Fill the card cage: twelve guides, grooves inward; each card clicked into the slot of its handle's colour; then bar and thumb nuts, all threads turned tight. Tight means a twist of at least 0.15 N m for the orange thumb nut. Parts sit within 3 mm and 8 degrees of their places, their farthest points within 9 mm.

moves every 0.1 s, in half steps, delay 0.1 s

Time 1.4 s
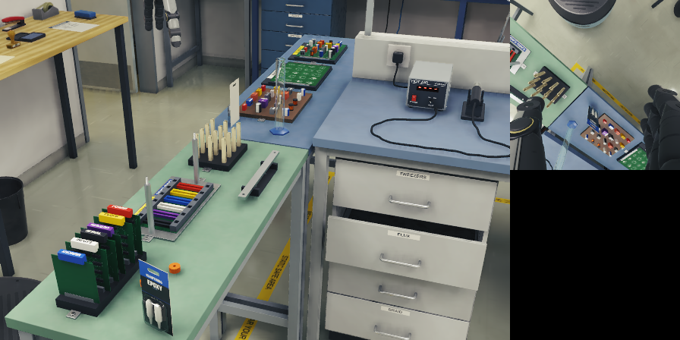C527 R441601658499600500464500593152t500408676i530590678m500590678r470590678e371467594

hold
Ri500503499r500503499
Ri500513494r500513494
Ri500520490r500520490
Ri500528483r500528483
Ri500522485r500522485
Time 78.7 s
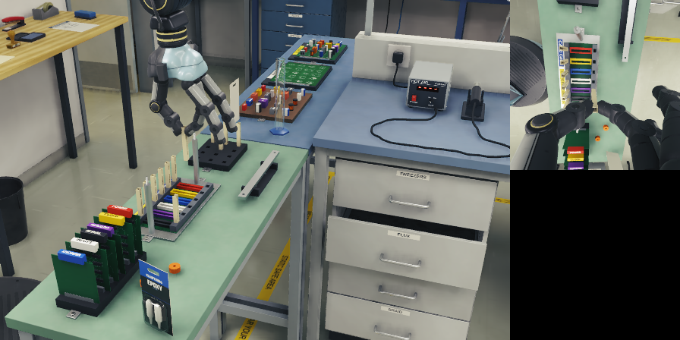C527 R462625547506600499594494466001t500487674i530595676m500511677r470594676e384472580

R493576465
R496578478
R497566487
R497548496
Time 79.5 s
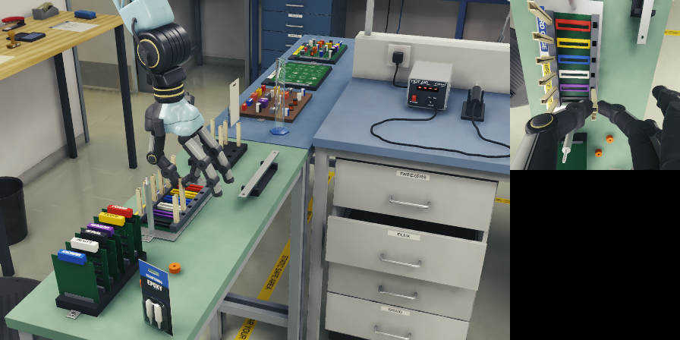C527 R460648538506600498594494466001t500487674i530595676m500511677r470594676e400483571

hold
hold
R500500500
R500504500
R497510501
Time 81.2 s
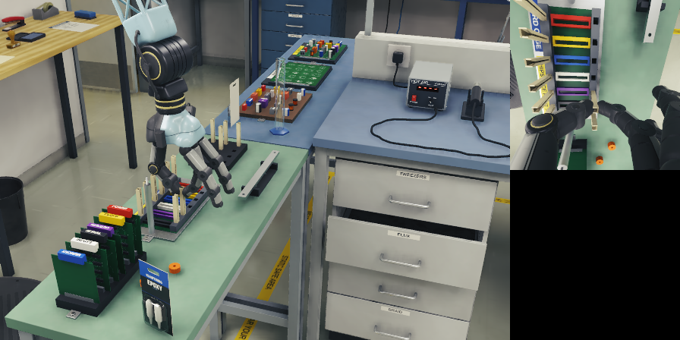C527 R460654538506600498594494466001t500487674i530595676m500511677r470594676e404486570

R497526501
R502500501
R500500500
R500504500
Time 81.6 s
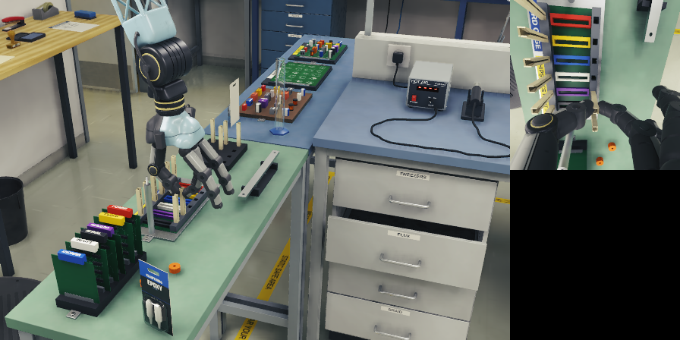C527 R460654538506600498594494466001t500487674i530595676m500511676r470594676e404486570

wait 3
Rt500522489m500465480
R499502502t500508496m500486494
Rt500499500m500499500
Rm500501500
Rt500499500
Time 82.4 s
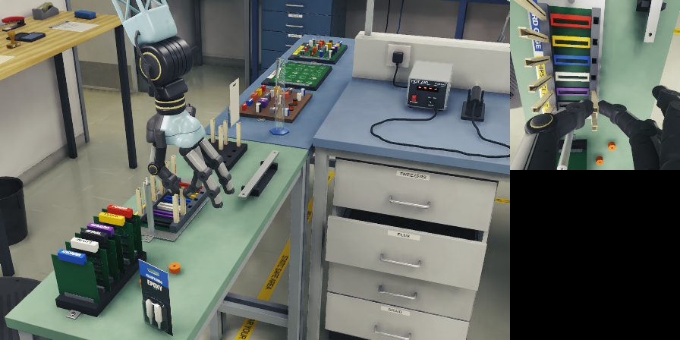C527 R460654538506600498594494466003t500486674i530595676m500513677r470594676e404486570

R499500502
R499488502t500498500i500504498m500501500r500504498
R500470500
R500446500
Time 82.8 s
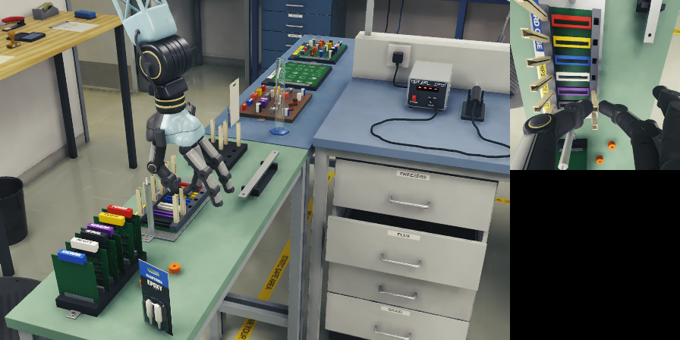C527 R460653538505600498594494466007t500484674i530597675m500515677r470596675e404486570

R501428503i500503499r500503499
R503426517t500498501i500513493m500501500r500512494
R506434537i500519488m500502501r500520488
R511452563t500497502r500519488
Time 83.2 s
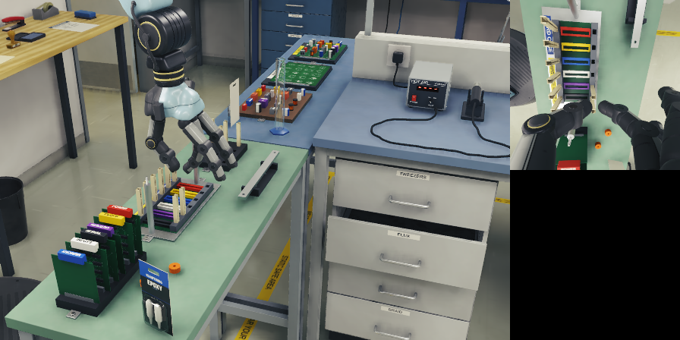C527 R461639540506600498594494466009t500483674i530606671m500515677r470604671e395479574

R516468584501500503500i500513490r500515489
R521482597i500509493m500501500r500509493
R522492600501500503500m500501500
R518498603501498503500t500499500i500503497r500503498
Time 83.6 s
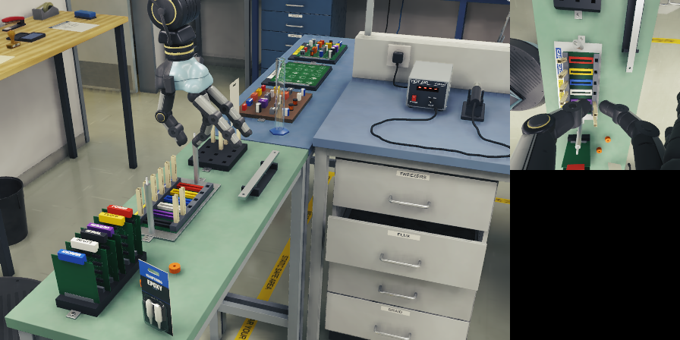C527 R464632558505600498594495466012t500481676i530623659m500517678r470622659e389475584

R520500604501498503500i500501499
R521500602501500503500
R519500601503500504500
R521500602
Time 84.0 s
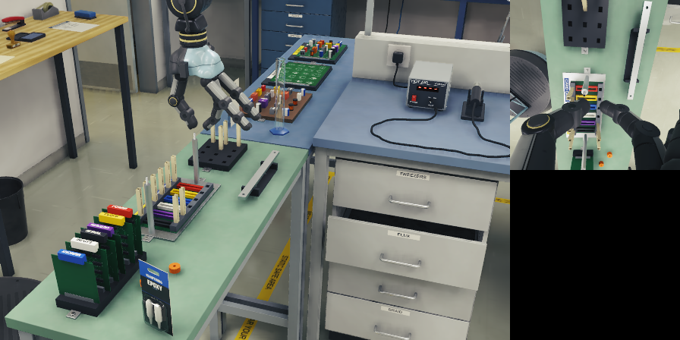C527 R468632580502600498594497466014t500480676i530625657m500517678r470625657e390477595

R519502601
R521504602502500501500
R519510601501500503500
R519520597501500503500
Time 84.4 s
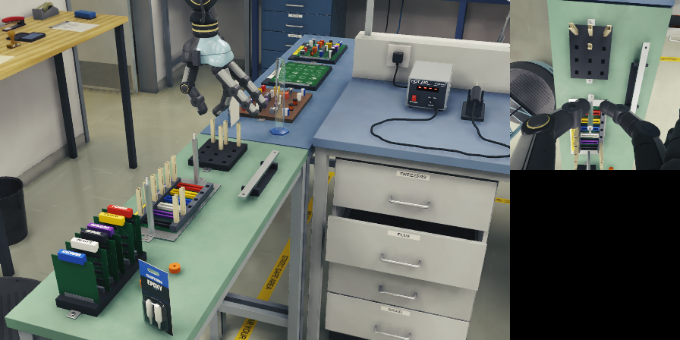C527 R473633602501600499594499467014t500480676i530625657m500517678r470624657e391480605

R519530592502500501500
R514544574
R509554554
R504560531
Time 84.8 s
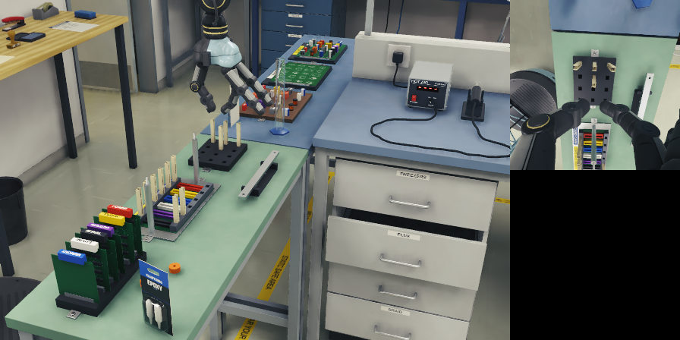C527 R476640619500600499594500466014t500480676i530625657m500517678r470624657e395487615

R501558512e530532517
R500546500e524526510
R501532498e518518504
R501522498
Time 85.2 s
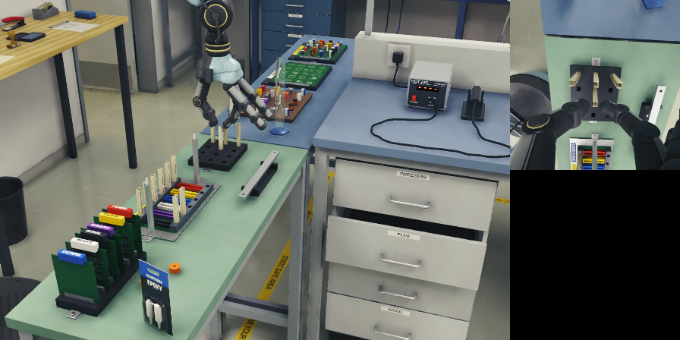C527 R477651622500600499594500466014t500480676i530625657m500517678r470624657e401493619

R500514500t500502500m500498500
R499508502t500505500m500495500
R499506502
R500504500t500505500m500495500
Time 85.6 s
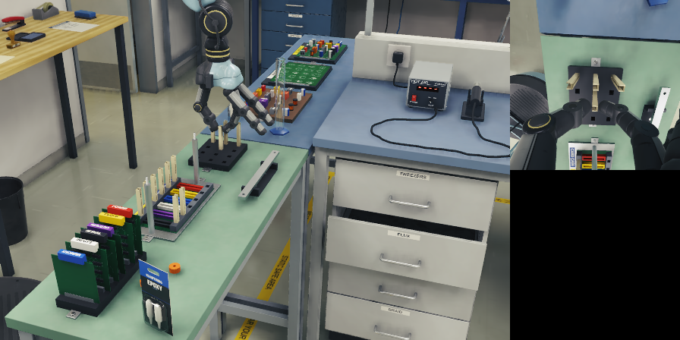C527 R477654622500600499594500466009t500483676i530625657m500515678r470624657e403495619

Rt500505500m500495500
Rt500505498i500499501m500491496
Rt500516492i500493505m500474486r500497503
R500498500t500527485i500493506m500459474r500493506
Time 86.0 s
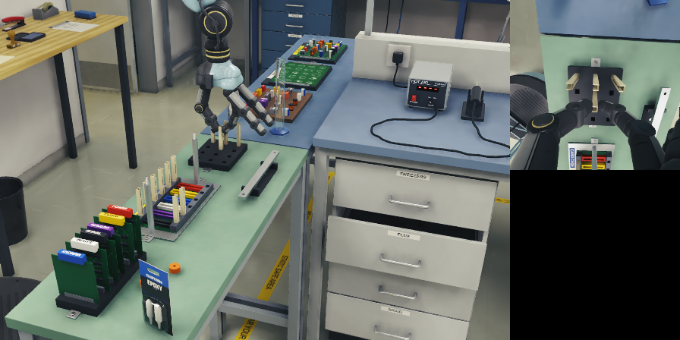C527 R477654622500600499594500466003t500485676i530624657m500512678r470624657e403495619

R500486500t500529483i500492506m500457471r500491508
R498470499i500492506m500457471r500492506
R497446496t500528484i500492506r500492506
R498428490i500492505r500494505
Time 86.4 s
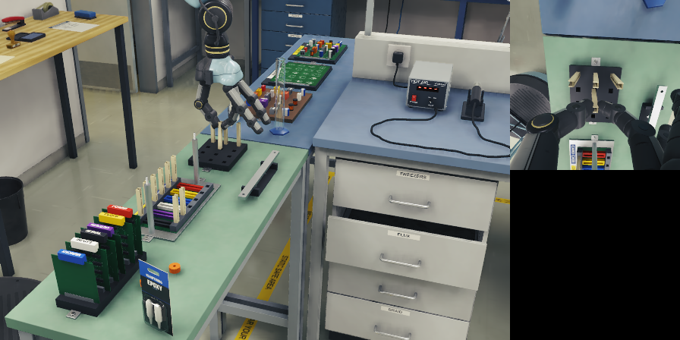C527 R477650622500600499594500466001t500487675i530614665m500511677r470613667e401494619

R496420476i500492505m500456471
R495422462i500492505r500499500
R491432446500500500500i500492505r500498501
R489442432i500492504r500495503
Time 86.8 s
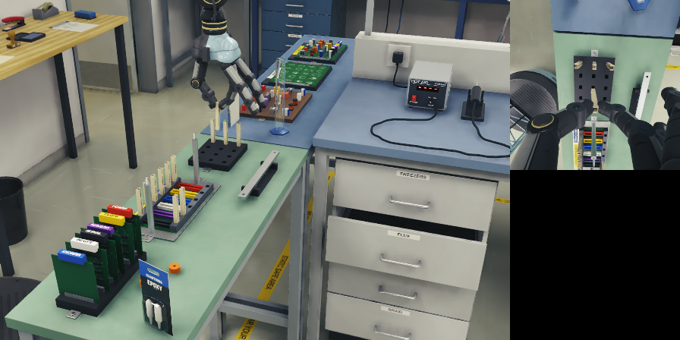C527 R476634616501600500594499466001t500487675i530605671m500511677r470608670e393485614

R487454415498500499500i500493504r500494503
R484464407i500494503r500495503
R482476402499500497500
R482484397i500497501r500496502
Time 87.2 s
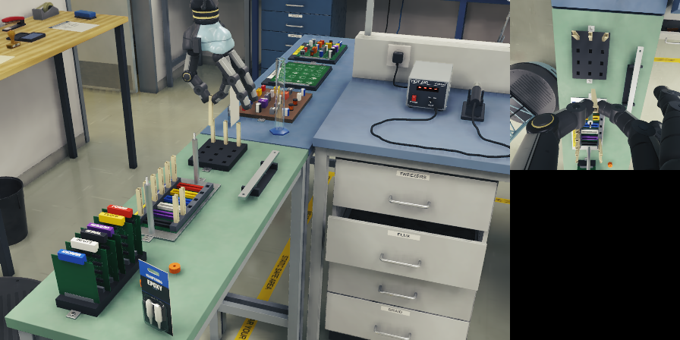C527 R472625598502600499594498466001t500487675i530597676m500511677r470602673e387477605

R480490396498500499500r500497501
R482496397498500499500
R481504399499500497500r500498501
R482510397r500496501
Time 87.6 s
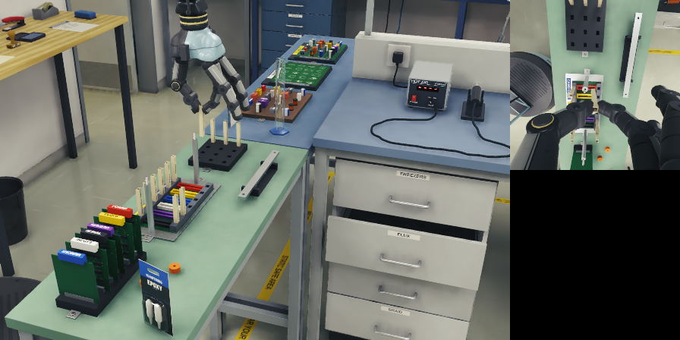C527 R469623576504600499594496467001t500487675i530594676m500511677r470599675e384473594

R481520399496500498500
R483530404496500498500
R486546417
R488556429
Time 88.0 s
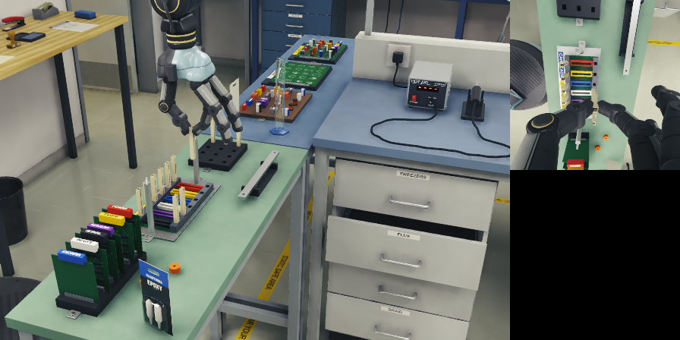C527 R465628556505600498594495467001t500487675i530594676m500511677r470595676e386473585

R491568451
R494572468499500497500
R497562483
R498548495
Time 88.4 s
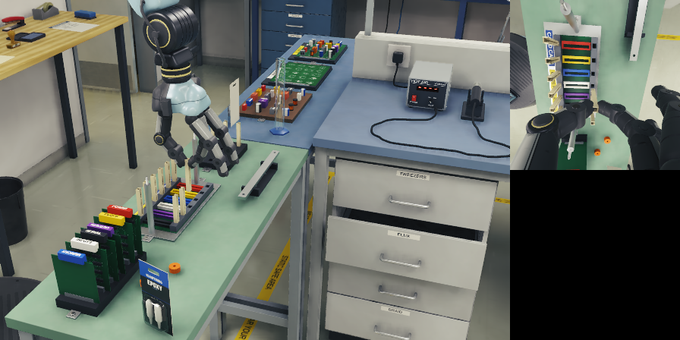C527 R463643546506600498594494467001t500487675i530594676m500511677r470595676e396479578

R499530502
R499518502
hold
hold
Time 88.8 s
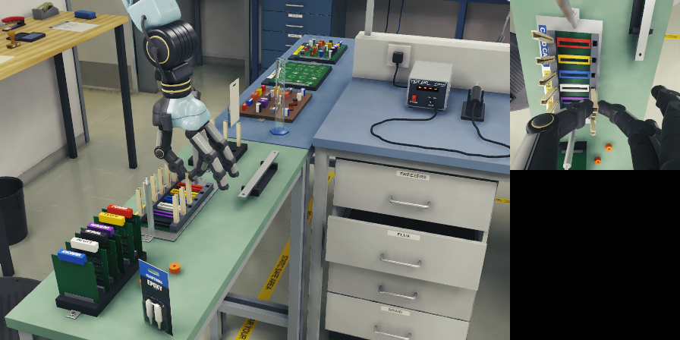C527 R463649546506600498594494467001t500487675i530594676m500511677r470595676e401483576

R500500500
hold
hold
R500504500
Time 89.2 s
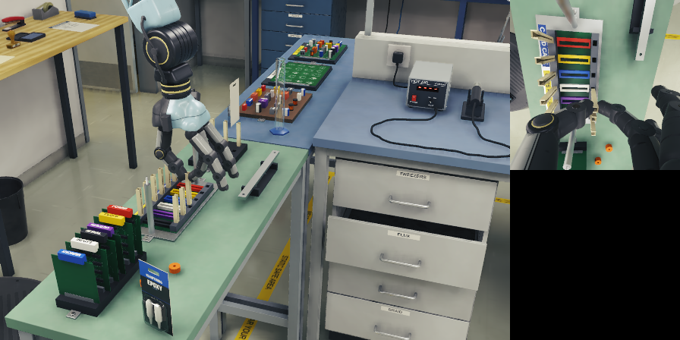C527 R463649546506600498594494467001t500487675i530594676m500511677r470595676e401483576

R500508500
R500510500
R500510500
R499512502
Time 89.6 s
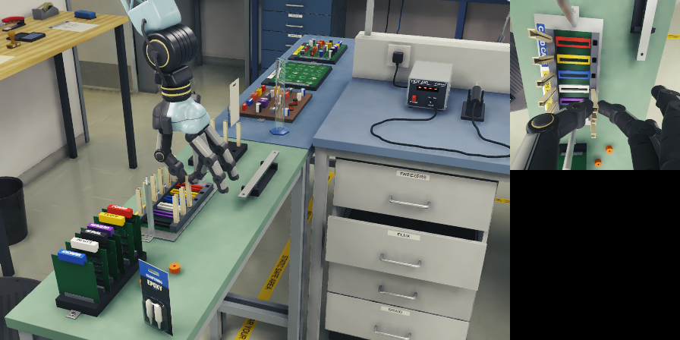C527 R463650546506600498594494467001t500487675i530594676m500511677r470595676e402484575

R499512502
R499514502
R499518502499502502500
R499520502
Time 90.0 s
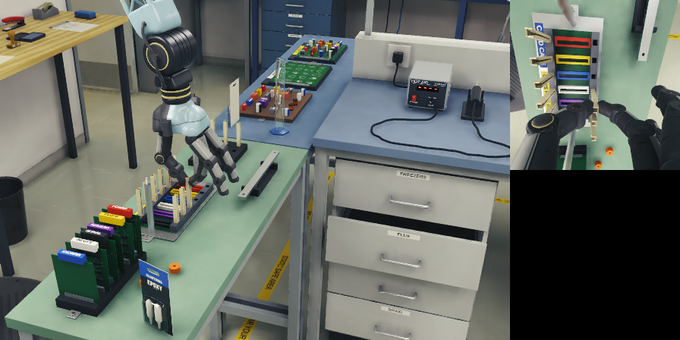C527 R463652546506600498594493467001t500488674i530594676m500512677r470595676e403485575

R499522502
R498524499t500526486
R497526501t500527485
R498528504
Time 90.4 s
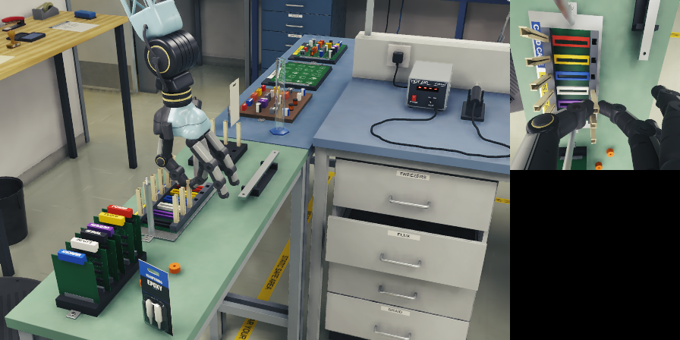C527 R463654545506600497594493466000t500488674i530594676m500512677r470595676e404486575

R496528503
R497528501
R500500500500500500500
hold
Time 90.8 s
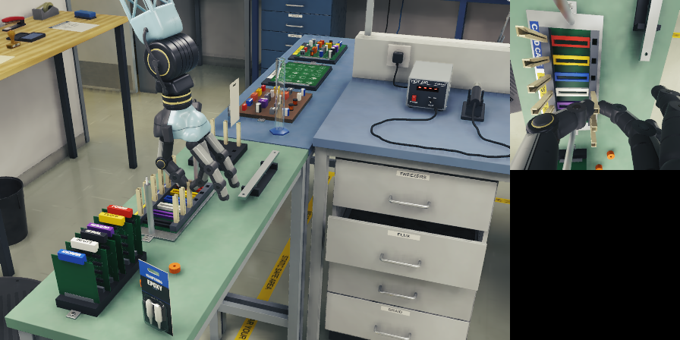C527 R463655546506600497594493466000t500489674i530594676m500512677r470595676e405487575

hold
hold
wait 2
R497502501t500517492m500471485
Rt500503499m500494498
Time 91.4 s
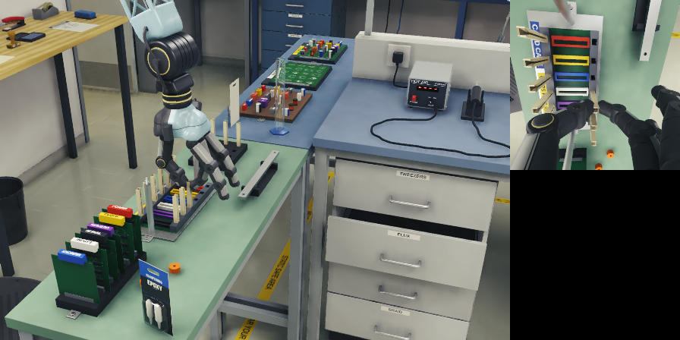C527 R463654546506600497594493466001t500488674i530594676m500512677r470595676e405486575

R497502501t500499500m500499500
Rm500500499
Rt500499500m500500499
R499500502t500499500
R499486502t500497500i500502499m500501500r500502499
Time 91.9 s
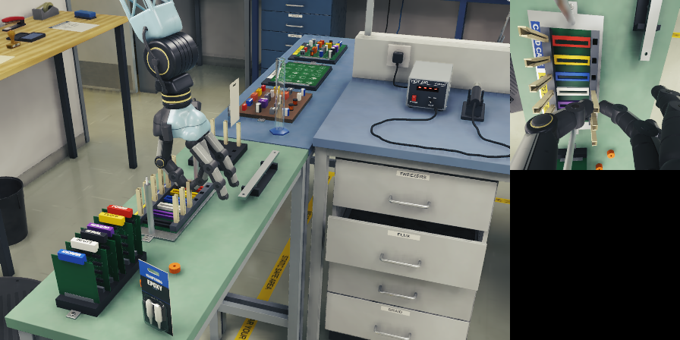C527 R463654546506600497594493466005t500486674i530594676m500515677r470595676e404486575

R500468500m500501500
R502444501m500501500
R501430507i500506497m500501500r500506497
R508430529t500498501i500515492r500517491
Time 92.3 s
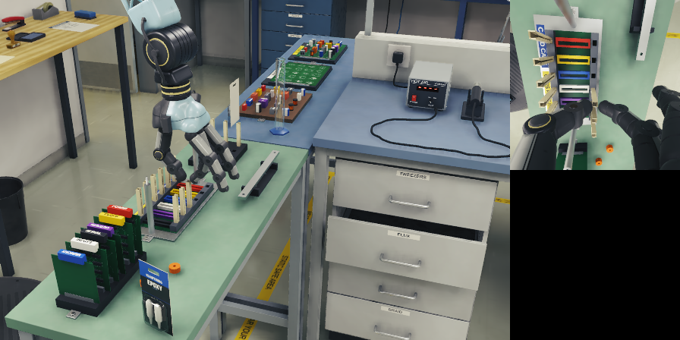C527 R463648546506600497594493466009t500484674i530596676m500516677r470596675e400483577

R517444555t500498501i500517490m500501501r500520489
R526464578501498503500t500497501i500516490r500515490
R530480596i500514490r500513491
R531492603500500504500i500511492r500509493
